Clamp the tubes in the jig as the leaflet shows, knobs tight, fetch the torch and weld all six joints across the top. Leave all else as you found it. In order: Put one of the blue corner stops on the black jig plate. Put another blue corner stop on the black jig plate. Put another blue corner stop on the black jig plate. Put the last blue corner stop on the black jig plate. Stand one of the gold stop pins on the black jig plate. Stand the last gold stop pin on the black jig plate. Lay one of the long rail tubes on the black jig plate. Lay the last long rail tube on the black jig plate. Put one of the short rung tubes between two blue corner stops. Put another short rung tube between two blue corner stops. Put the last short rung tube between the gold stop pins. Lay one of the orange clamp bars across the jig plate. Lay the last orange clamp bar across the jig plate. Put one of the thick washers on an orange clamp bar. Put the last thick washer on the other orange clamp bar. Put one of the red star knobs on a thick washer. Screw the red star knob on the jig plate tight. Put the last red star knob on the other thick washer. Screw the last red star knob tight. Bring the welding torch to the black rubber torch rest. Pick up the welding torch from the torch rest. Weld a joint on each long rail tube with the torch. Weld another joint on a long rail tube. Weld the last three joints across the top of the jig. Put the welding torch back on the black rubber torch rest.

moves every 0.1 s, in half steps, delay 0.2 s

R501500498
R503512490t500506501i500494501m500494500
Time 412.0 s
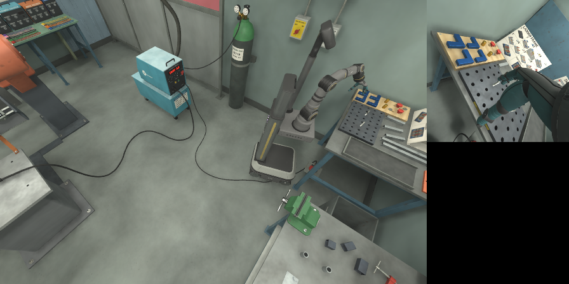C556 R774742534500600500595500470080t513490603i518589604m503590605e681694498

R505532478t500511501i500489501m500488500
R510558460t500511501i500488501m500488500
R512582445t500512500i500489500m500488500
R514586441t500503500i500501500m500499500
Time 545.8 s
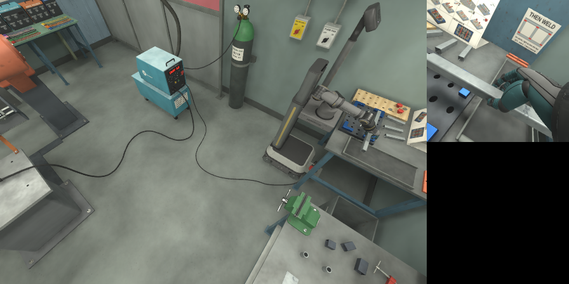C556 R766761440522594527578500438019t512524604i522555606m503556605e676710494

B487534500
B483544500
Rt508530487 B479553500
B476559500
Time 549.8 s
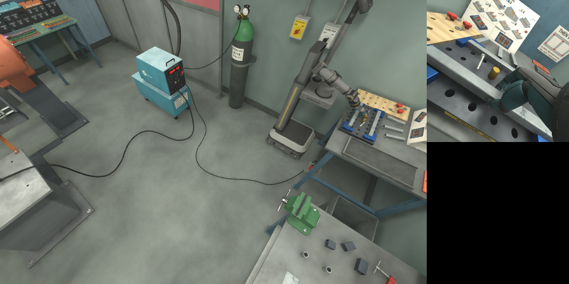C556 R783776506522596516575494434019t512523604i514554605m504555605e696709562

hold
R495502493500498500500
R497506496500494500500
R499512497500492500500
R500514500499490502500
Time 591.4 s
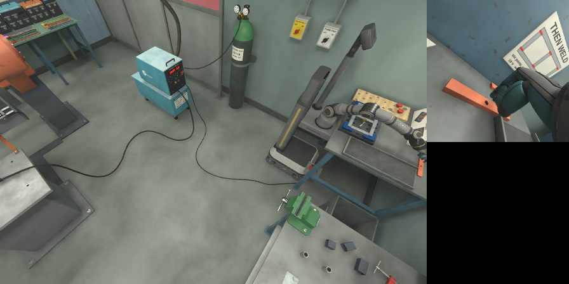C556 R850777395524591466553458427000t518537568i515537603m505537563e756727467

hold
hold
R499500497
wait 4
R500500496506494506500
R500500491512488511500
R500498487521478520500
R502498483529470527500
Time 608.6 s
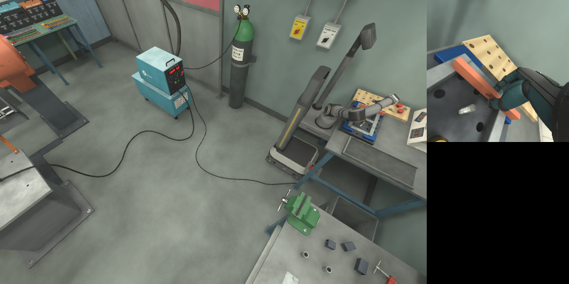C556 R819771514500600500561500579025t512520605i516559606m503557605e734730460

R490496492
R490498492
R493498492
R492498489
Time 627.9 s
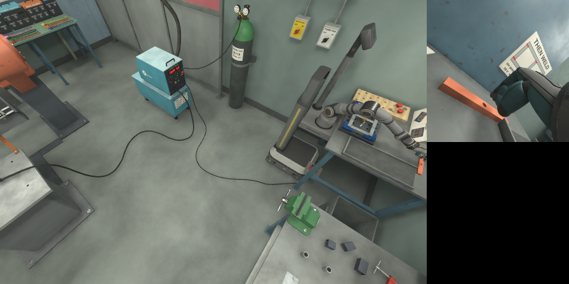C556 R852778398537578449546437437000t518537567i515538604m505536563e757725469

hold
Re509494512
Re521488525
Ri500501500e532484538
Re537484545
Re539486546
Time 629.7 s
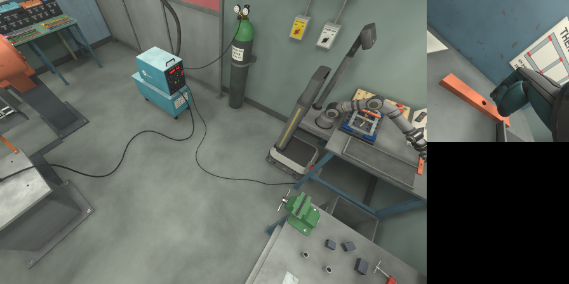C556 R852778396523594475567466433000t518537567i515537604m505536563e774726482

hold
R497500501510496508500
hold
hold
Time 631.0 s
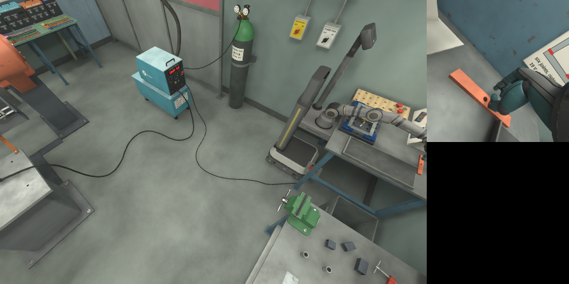C556 R852778395504600497578495438042t514512604i515573608m503561601e779742471

Rm500511499
hold
Rm500503500
hold
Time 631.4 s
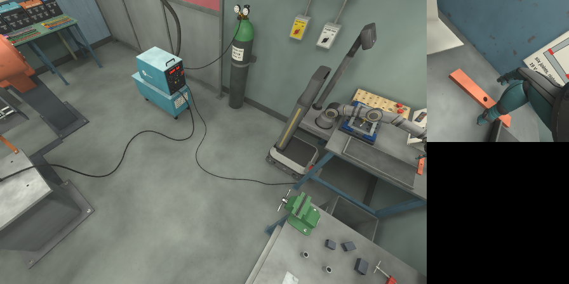C556 R852778395504600497578495438080t513491604i518585606m503588605e779742471

Rt500499500
hold
R500502500t500507501i500499500m500496500
R500514500t500512501i500493500m500491500
R500524500499498502500t500513501i500491500m500488500
R500524500m500488500
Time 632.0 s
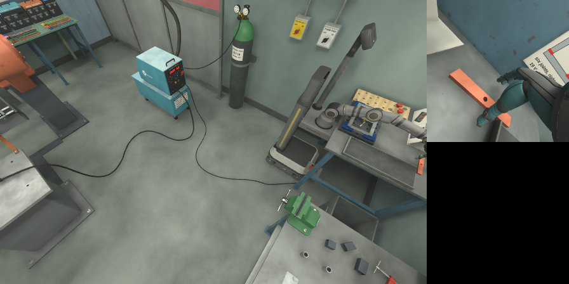C556 R852778395504600497578495438078t513494604i518582606m503586605e779742471

Rt500506499i500493499m500488500
Rt500504498i500491499m500488500
Rt500508499i500490499m500489500
Rt500510500i500495500m500495500
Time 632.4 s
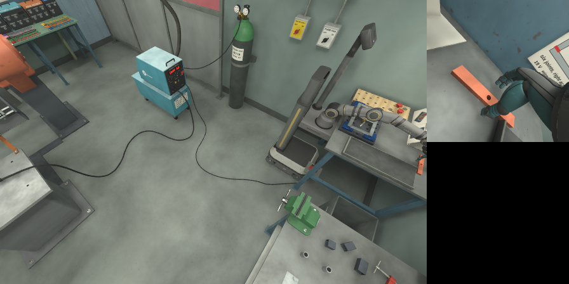C556 R852781395504600497579495439054t513505605i517572605m504571605e779741471

Rt500505500i500496500m500497500
Rt500504500
Rt500502500i500497500m500498500
Rt500513498i500491499m500494499
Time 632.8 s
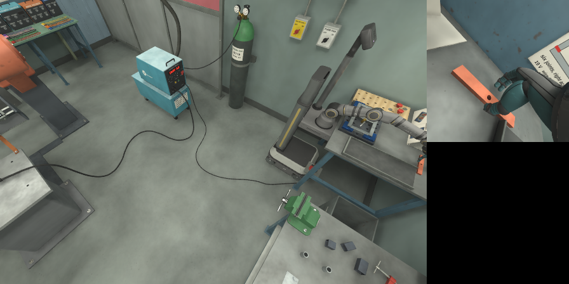C556 R852781395504600497579495439040t513513604i517565605m504565605e779741471

Rt500503500i500498500m500499500
Rt500499500i500502500m500501500
hold
hold
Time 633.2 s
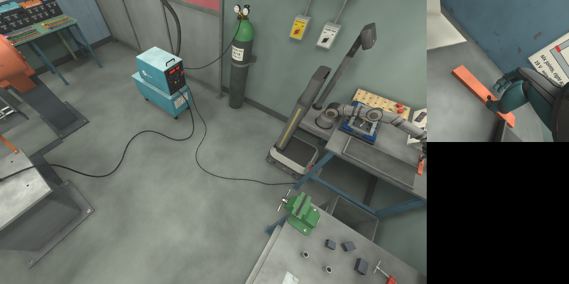C556 R852781395504600497579495439031t513518604i517561605m504563605e779741471

hold
Rt499500500
R500510500t500505500i500496500m500495500
R500522500500502500500
R500528500i500496500
R500526500499502497500t500504500i500496500m500495500
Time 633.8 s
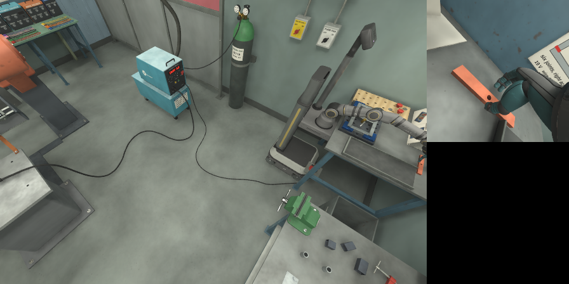C556 R852782395504600497579495439035t513516604i517564605m504563605e779741471

R498518499i500496500m500495500
Rt500503500i500496500m500495500
R498504499500500500500t500499500i500496500m500498500
Ri500496500m500501500
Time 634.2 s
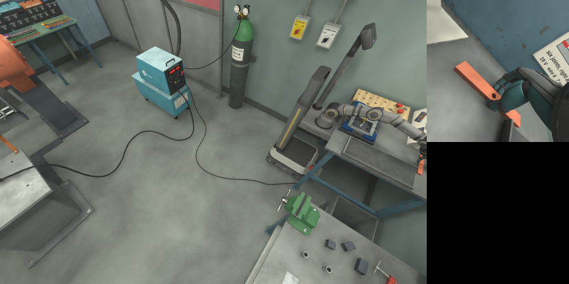C556 R852786395504600497578495438024t513521604i517558605m504557605e779740472

Rt500502500i500499500m500499500
R498498499t500510498i500495499m500496499
R500486500t501516496i500491497m500493498
R500468500t501517495i500489496m500493497
R496444503t501517495i500489496m500492497
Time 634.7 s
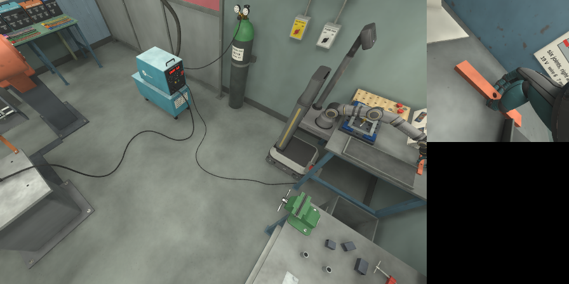C556 R852786395504600497578495438021t513522604i518556605m504556606e779740472

R489420508
R472398526i499490497
R452386547500496500500t502518495
R429390575500484500500
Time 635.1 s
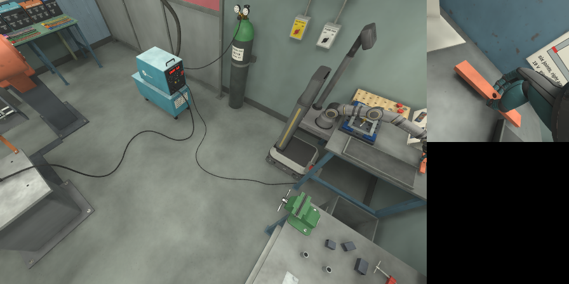C556 R852778396504600497578495438020t513522604i518554605m503555605e779740472

R411408597500470500500
R400442616502450501500
R396468628502434501500
R393488633502424501500
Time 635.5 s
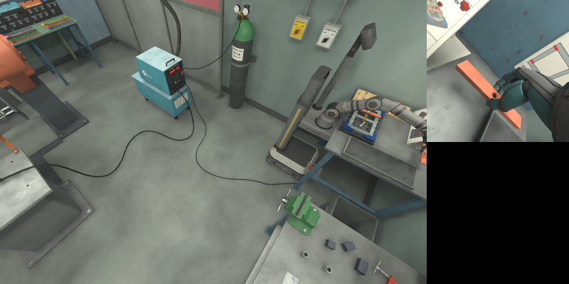C556 R839762409505600497585494448020t514522605i517555605m503555605e767719485

R393494637502418501500
R393498637502418501500
R395498638502418501500
R396498637502418501500
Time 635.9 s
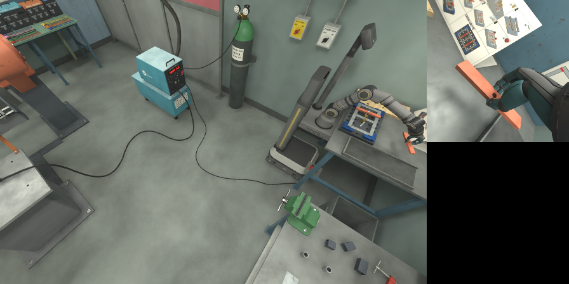C556 R823761430505600499599494486020t514522605i517555605m503555605e750709495

R396496637502416501500t500518494
R394496636502416501500
R394498636502416501500
R395498634502418501500
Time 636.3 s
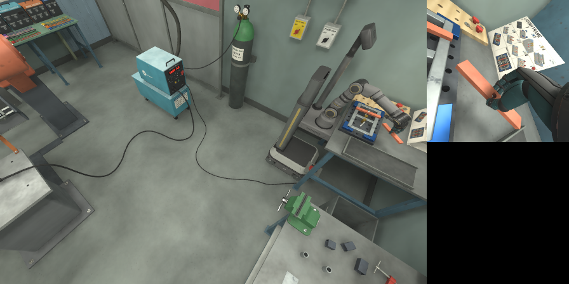C556 R807760451505600501596495529020t513523604i517555605m503555605e739706505

R399500631502420501500
R410506615502430501500
R426516594504442502500
R450526562504460502500
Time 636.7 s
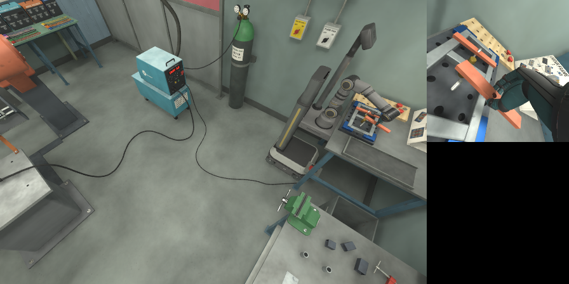C556 R792761472505600502576495565020t513523604i517555605m503555605e729706515

R472532535504476502500
R487526516
R495516504
hold
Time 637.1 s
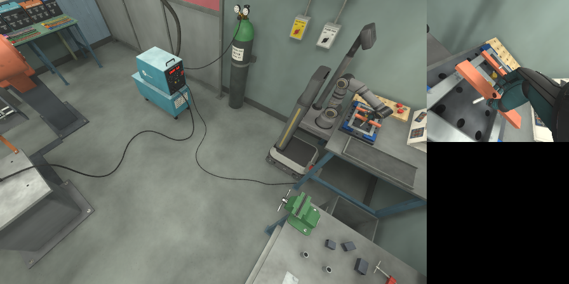C556 R785765480504600504564494577020t513523604i517555605m503555605e725707518

hold
hold
hold
hold
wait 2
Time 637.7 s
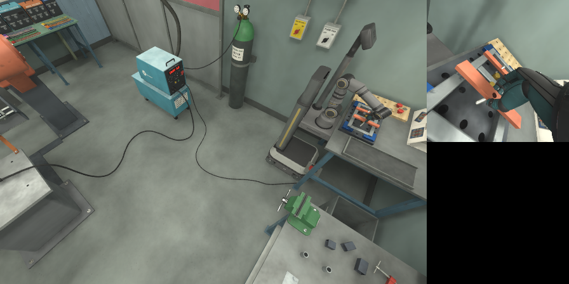C556 R785766480504600505563494578020t513523604i517555605m503555605e726706518

hold
R501498498497496501500
R500502500494492503500
R500504500493490505500
R500506500t499518494
R500506500
hold
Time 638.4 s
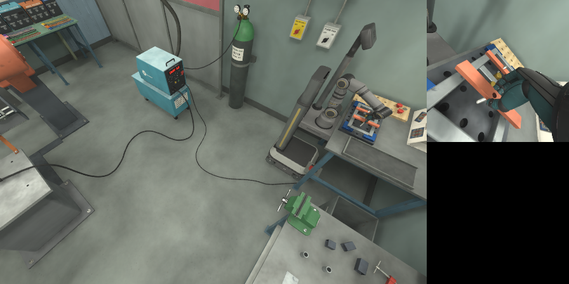C556 R785767480502600502560498580020t513523604i517555605m503555605e726706518

R501504498
R501504498
R501506498
R501508498
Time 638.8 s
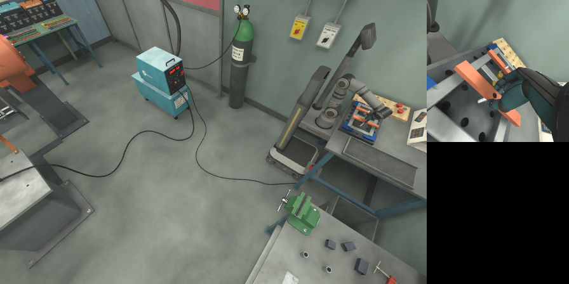C556 R785768480501600501559498581020t512523604i517555605m503555605e726706518

R501512498
R501514498
R501514498
R501514498
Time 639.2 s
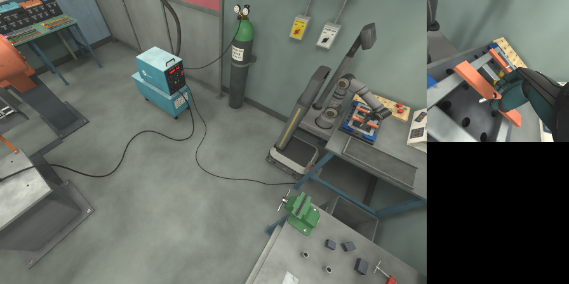C556 R785770480501600501559498580020t512523604i517555605m503555605e726706518

R501514498
R501514498t502518494
R501512498
R501508498
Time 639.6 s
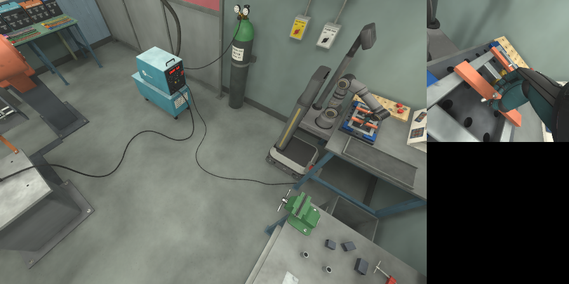C556 R785773480501600501559498581020t512523604i517555605m503555605e727706517

hold
hold
hold
Rt501515496i500492498m501494498
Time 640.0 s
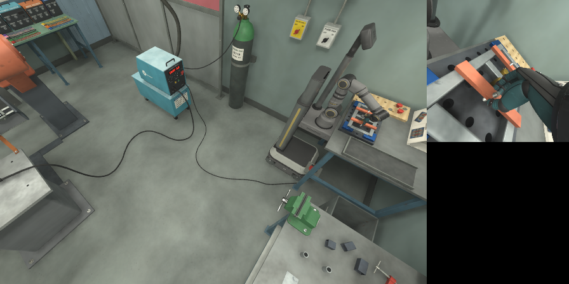C556 R785774480501600501559498580020t513523604i517555605m503555605e727706517

Rt500506498i500496499m500497499
Rt500499500i500501500m500501500
Rt500499500i500501500
R499496497t500499500i500502500m500502500
R501494498t500498500i500502500m500502500
R505478496t500496500i500504500m500505500
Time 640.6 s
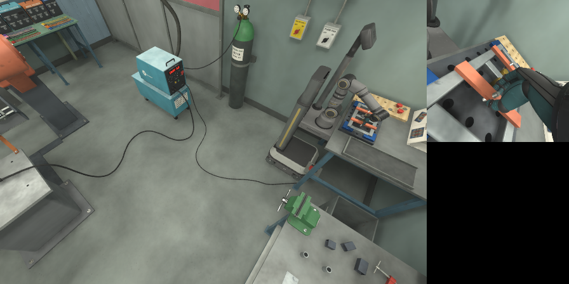C556 R785774480501600501559498580023t512521605i517557605m503557606e727706517

R515460493t500494500i500506500m500507500
R550452479
R586454467500502500500
R622460457
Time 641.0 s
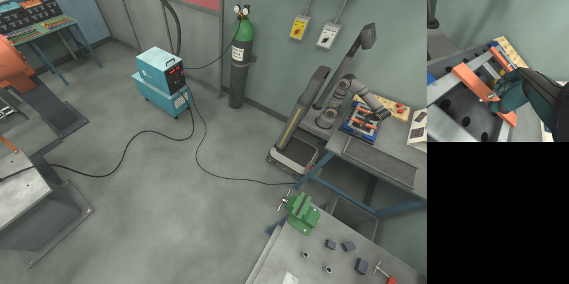C556 R787769479501600501559498580034t512516604i517562605m503563606e728706516

R641464451501504498500i500501500
R642466452
R631470456
R604476464
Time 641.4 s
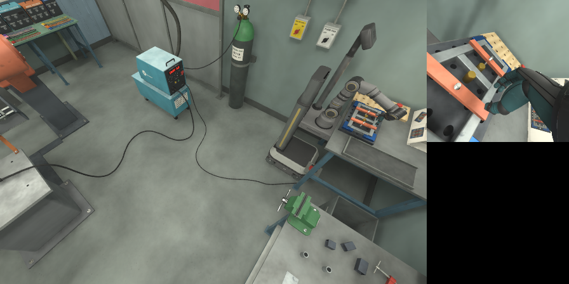C556 R803764474501600501560498580037t512514604i517564605m503564606e736705509

R577484472
R546490482
hold
hold
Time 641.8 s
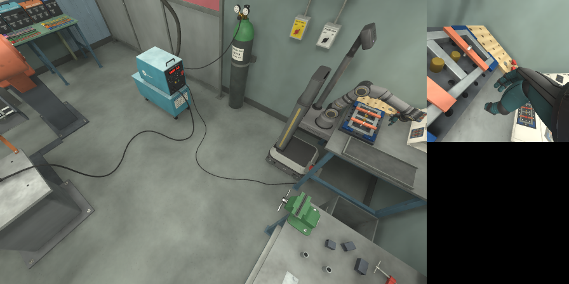C556 R820760468501600502561498580037t512514604i517564605m503564606e751708498

hold
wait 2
Rt500498501i500504501m500496498
Rt500490501i498512501m501485489
Rt500482500i496519500m501474473
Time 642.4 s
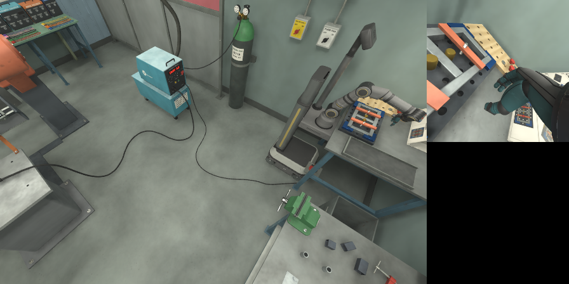C556 R821760468502600501561498579038t512514605i517565605m503564605e751708498

Rt501479498i496518498m502477466
Rt501483498i497514498m501487471
Rm501496482
Rt500496499
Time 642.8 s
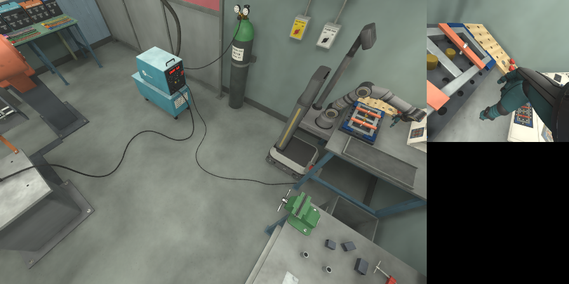C556 R821760468502600501561498579052t513496605i514583605m505538576e751708498

Rm500500496
hold
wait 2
B497505500
B492514500
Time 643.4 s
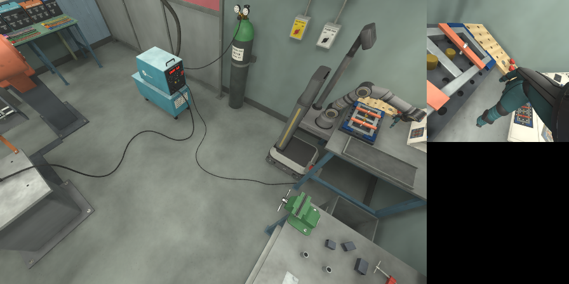C556 R821760467502600501561498579060t513490603i513589604m505536563e751708498

B485526500
B479537501
B474546501
B470553501
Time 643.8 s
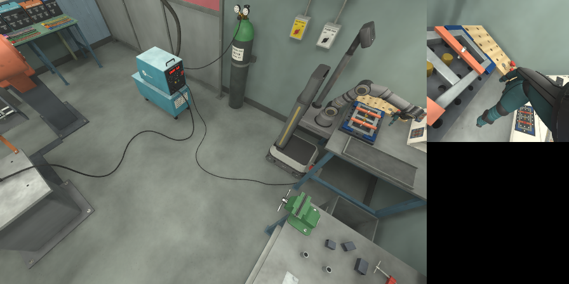C556 R823760475502600502561498579060t513489603i513589604m505536563e752708504

B468558500
B466560500
B466559501
B468557501
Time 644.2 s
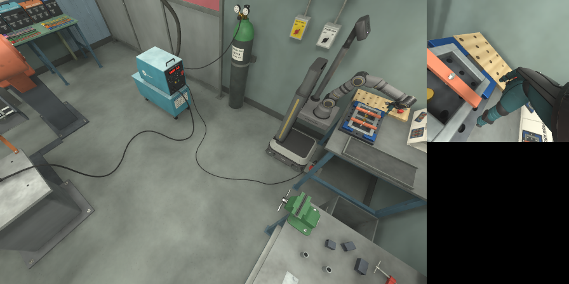C556 R827760504502600502561498580060t513489603i513589604m505536563e757708534

B471552501
B475544500
B480535500
B486524500
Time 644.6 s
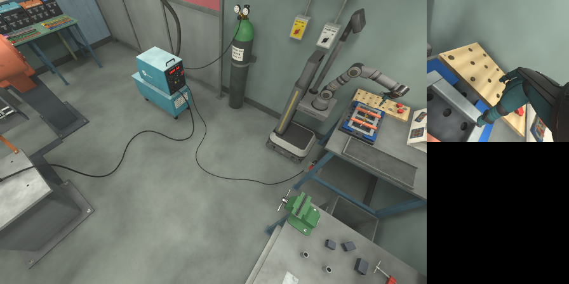C556 R831760526502600501560498580060t513489603i513589604m505536563e760708553

B493513500
hold
hold
hold
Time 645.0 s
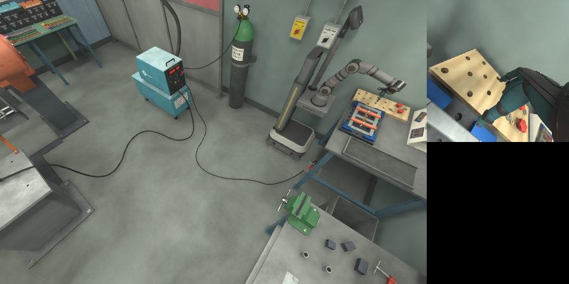C556 R832759536502600501560498580060t513489603i513589604m505536563e762708565

hold
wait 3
R499498497
R499490497e500490500
R499474497e500476500
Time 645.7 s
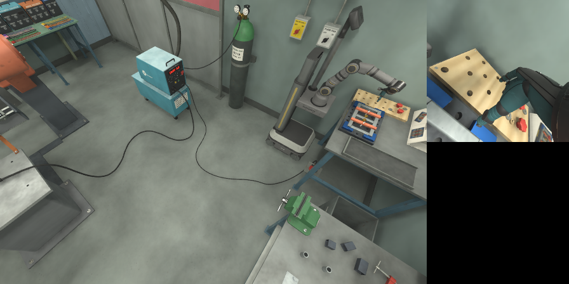C556 R833760535502600501560498580060t513489603i513589604m505536563e762708565

R500456500e500458500
R500438500e500448500
R500432500e500442500
R499434497e500442500
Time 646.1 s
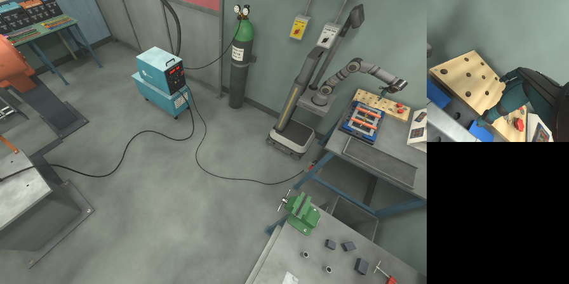C556 R832754535502600502560498580060t513489603i513589604m505536563e762704565

R499438497e500442500
R501442498e500442500
R500442500e500442500
R500442500e500442500
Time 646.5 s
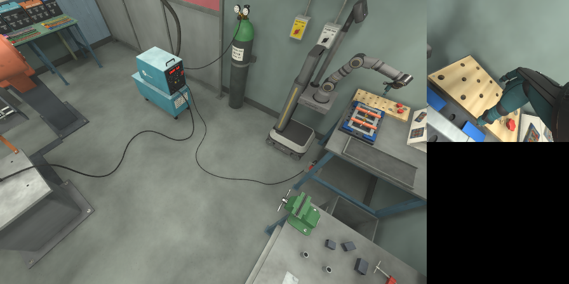C556 R832745535502600501560498580060t513489603i513589604m505536563e762697565

R498448499e500442500
R499460497e500448500
hold
R501490498
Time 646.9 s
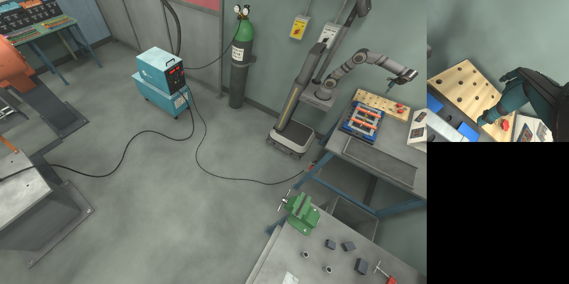C556 R832737535502600501560498580060t513489603i513589604m505536563e762688565

hold
R500498500
hold
hold
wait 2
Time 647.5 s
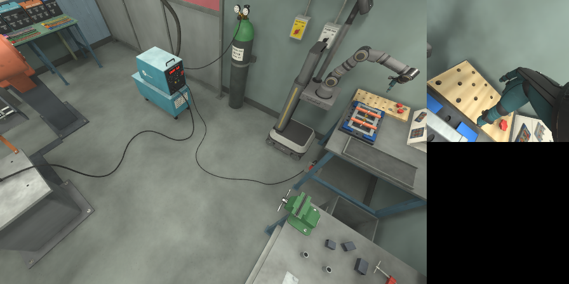C556 R832735535502600501560498580060t513489603i513589604m505536563e762684565

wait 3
R515518494t500508501i500492501
R531538489t500511498i500486494
R556570481t500515492i500484489
R575594475500502500500t500513487i500488487
R591614470t500510489i500491492
R600626468501504498500t500509493i500497497
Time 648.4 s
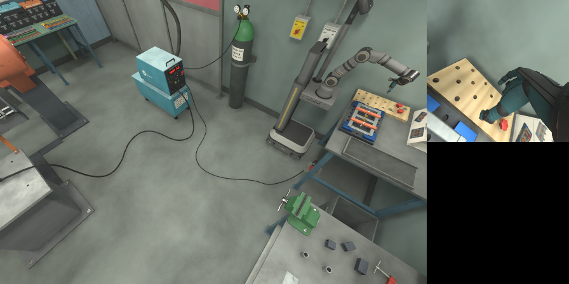C556 R836739534502600502560498580042t513501602i513574600m505536563e765685563

R605632466t499503497i500497499
R605632466t500503499i500497500
R597622469501502498500t500502499i500498499m500500499
R584608471t501507499i501494498m500500498
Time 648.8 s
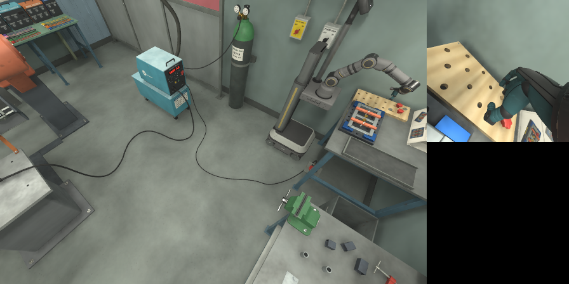C556 R853760529501600503561497579027t513512591i513566592m505536563e782697552

R567586477t500501500i500498500m500500499
R548562483t500505500i501494499m500500499
R530538491t500498500i500502501m500500501
hold
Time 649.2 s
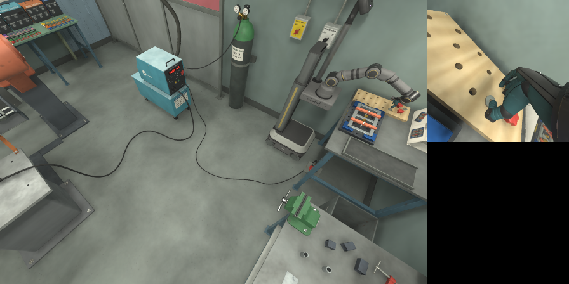C556 R866776524501600503562497579021t513516590i514562591m505537562e792711546

hold
R501500498
R499500497500502500500
hold
